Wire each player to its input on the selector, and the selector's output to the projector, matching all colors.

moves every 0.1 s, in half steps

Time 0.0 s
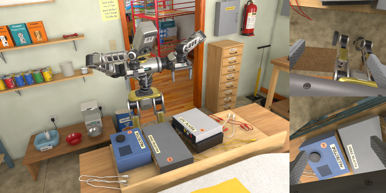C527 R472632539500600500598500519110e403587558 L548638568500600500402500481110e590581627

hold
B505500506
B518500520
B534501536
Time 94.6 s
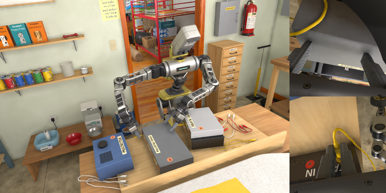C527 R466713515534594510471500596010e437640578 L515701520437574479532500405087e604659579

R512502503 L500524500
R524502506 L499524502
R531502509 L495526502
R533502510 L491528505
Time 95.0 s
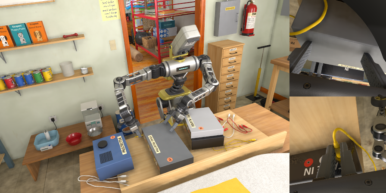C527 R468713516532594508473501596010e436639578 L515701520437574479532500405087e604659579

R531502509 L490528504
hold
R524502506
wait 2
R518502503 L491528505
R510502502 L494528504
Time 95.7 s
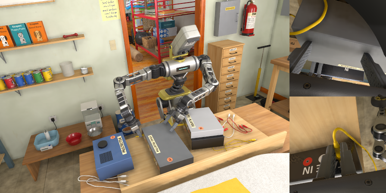C527 R469713516532594509472500596010e436639578 L515701520437575479532500405087e604658579

R503502499 L498530504
R497502497 L504530502
R494502498 L506530502
hold
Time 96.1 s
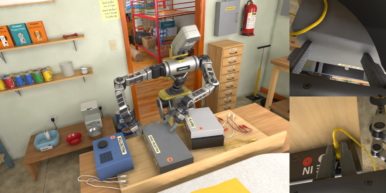C527 R469713516534593510471500596010e437640578 L515701520436574478532500405087e604659579

hold
R494500498499500502514 L504514502
R494498498 L502494501503500493460
R493482497 L502470501502500494460
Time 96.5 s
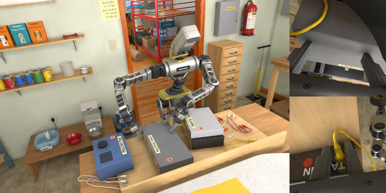C527 R468713516534594510471500596024e437640578 L515701520437575479532501405088e604658579

R491458496 L509446504499500497460
R489432495 L545440521501504494466
R491414496 L579442538501506487500
R494400498 L603444548503508484500
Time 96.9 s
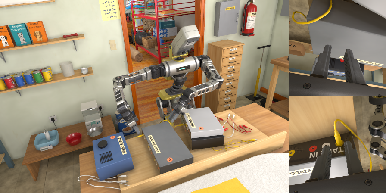C527 R466700515534594510471500596024e435638580 L524689524441578480530499405024e614652578

R500398500 L612448554503508482500
R499416502 L615452556503508482500
R499442502 L617458558503510482500
R500472500 L620466560503510482500
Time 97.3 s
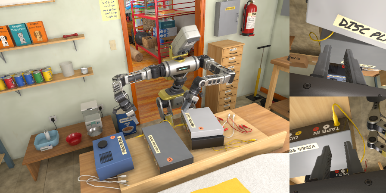C527 R466683515533594510471500596024e435636581 L544680534449584484525497403024e635644582

L622474561504510480500
L625480559502510479500
L625486559502510481500
L625488559502510481500
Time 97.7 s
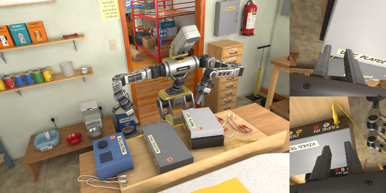C527 R466681515534594510471500596024e435636580 L573674548461591488517495402024e654639593

L627486560502510479500
L626486562502510479500
L624486561500510480500
R500500500 L625486559500510480500
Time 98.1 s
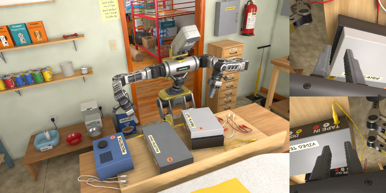C527 R466681515534594510471500596024e435636580 L599671561474596490510493401024e669636609

L625486559500512480500
L627486560500512480500
L627484560500510480500
L625482558500510480500
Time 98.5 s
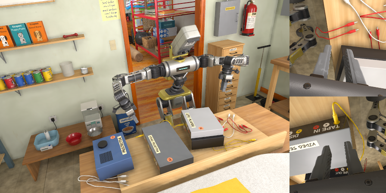C527 R466681515534594510471500596024e435636580 L622669572485598491502491400024e679635631

L625480558498510480500
L625478558498512480500
L623476559497512481500
L622474556497510481500
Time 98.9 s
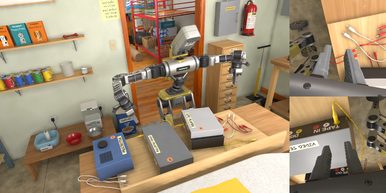C527 R466681515534594510471500596024e435636580 L652663586499599489492489401024e681634653

L616474554497510481500
L594478544497508486500
L565486530498506490500
L535492515499502493500
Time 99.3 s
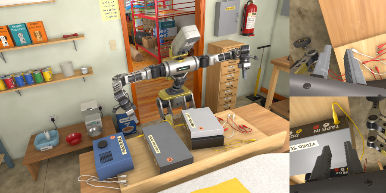C527 R466681515534594510471500596024e435636580 L672659595508599486485488402024e679634667

hold
hold
hold
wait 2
R502500501
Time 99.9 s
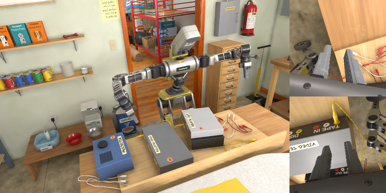C527 R466681515534594510471500596024e435636580 L673658596510599486485488402024e679634668

hold
hold
hold
B500500503
B500500511
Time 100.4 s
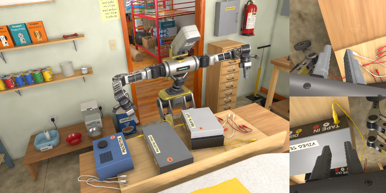C527 R466681515534594510471500596024e435636580 L673658596510599486485488402024e679634668

B500500524
L501500503 B500500536
R503498499 B500500548
B500500558
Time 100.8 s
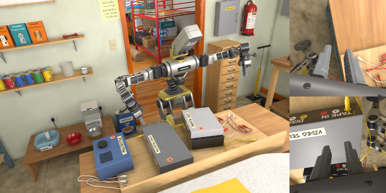C527 R480681507532594513461500592024e442636569 L677658608512599487495488401024e676634681

R503500499 B500500566
R503500499500498500500 L502502501 B500500572
B500500576
L500500503 B500500578
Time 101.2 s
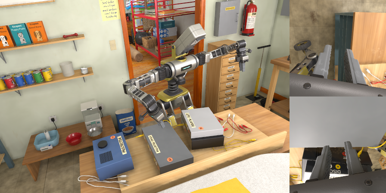C527 R510681496529594520442500582024e461636548 L682659636514598490515488402024e665634707

B500500578
B500500576
B500500571
B500500565
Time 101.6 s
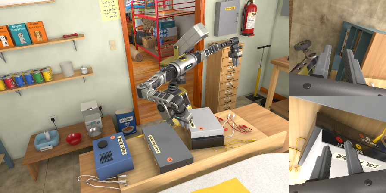C527 R545681491523594526425500567024e485636530 L681659666516598493537488408024e648634731

L499500498 B500500557
B500500547
R497500499 L501500497 B500500535
B500500523
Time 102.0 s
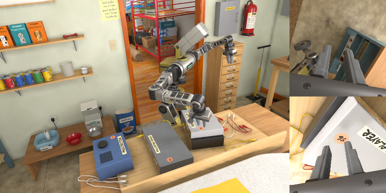C527 R567681491519594529417500555024e502636522 L676659684517598495550488414024e635634744

R497500499 B500500511
R497500499500502500500 L501500497
hold
hold
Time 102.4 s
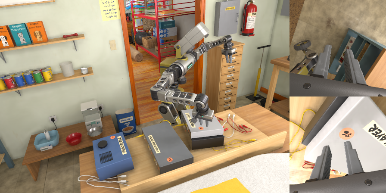C527 R569681492519594529416500554024e504636521 L676658686517599496552488415024e634634746

hold
R517502507498494501500
R538504517496484502500
R565508530493474504500
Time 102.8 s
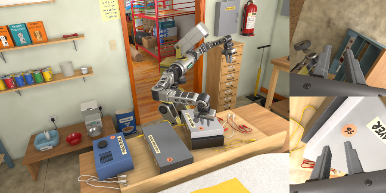C527 R573681493517594529413500550024e506636520 L676658686517599496552488415024e634634746

R585510540489466505500
R600510546487460505500
R605506548487456505500
R607502547487456502500
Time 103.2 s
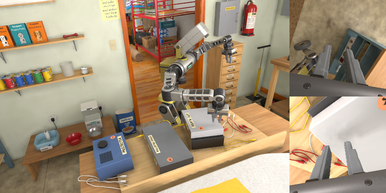C527 R593683502506597524403500524024e523636516 L676658686517599496552488415024e634634746

R608500546487456502500
R609500548487458500500
R609502548486458498500e606486514
R608504546486456498500
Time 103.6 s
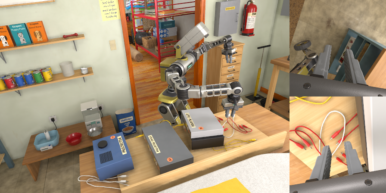C527 R616683513499599515400500492024e546635517 L676659686517599496552488415024e634634746

R608508544486456498500
R603532544487460496500
R594556540488464495500
R585572535491468496500
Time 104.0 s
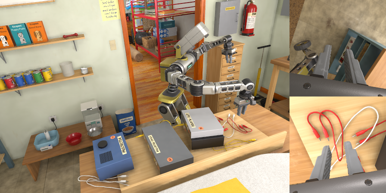C527 R638689522497600505407499462024e567636525 L676658686517598496552488415024e634634746

R576574531493472495500
R556562523493478495500
R537544515494484496500
R519522506
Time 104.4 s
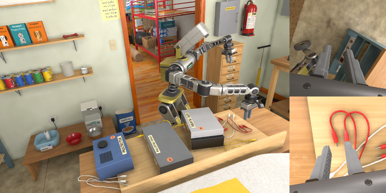C527 R651702527499600500415499447024e579641533 L676658686517599496552488415024e634634746

R505508502
hold
hold
hold
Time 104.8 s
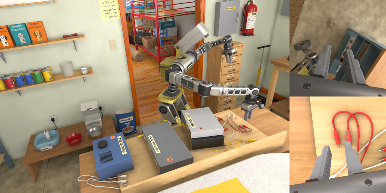C527 R651703527500600500416499446024e580642534 L676658686517599496552488415024e634634746

hold
R498526505502500499496
R498554510
R497574508500498500500
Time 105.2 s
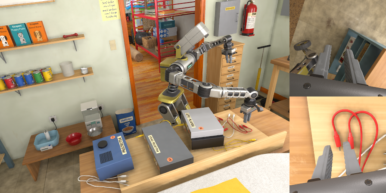C527 R651710529500600500416500446020e580644534 L676658686517599496552488415024e634634746

R498574505
R497558504
R501536502
R501516502
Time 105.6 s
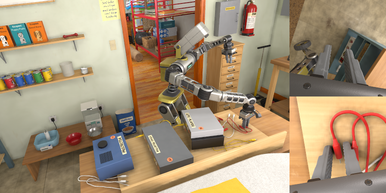C527 R651721529500600500416500445020e581650536 L676658686517599496552488415024e634634746

hold
R500502500500500500479
hold
R500502500
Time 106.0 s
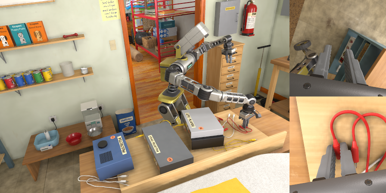C527 R651721529500600500416500445010e581651536 L676658686517599496552488415024e634634746

hold
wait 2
R500478500
R494454501500502500500
R467430501500510500500
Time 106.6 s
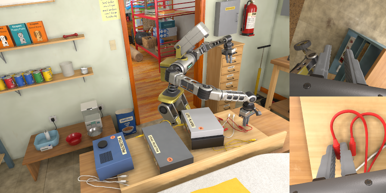C527 R650717529500600500416500446010e579648534 L676659686517599496552488415024e634634746

R434422502500518500500
R413418501502524499500
R403420504503526501500
R401418503501526502500
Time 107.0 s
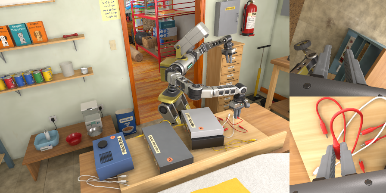C527 R631698530501600500408501462010e562640522 L676659686517599496552488415024e634634746

R401418503501526502500
R398422502501528502500
R394428500501530502500
R386444492501532502500
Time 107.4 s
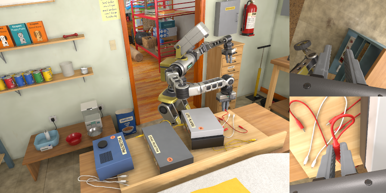C527 R610682530501600500402501481010e541634517 L676659686517599496552488415024e634634746

R378460485501534502500
R375478478501536502500
R375492474501536502500
R373500470501536502500
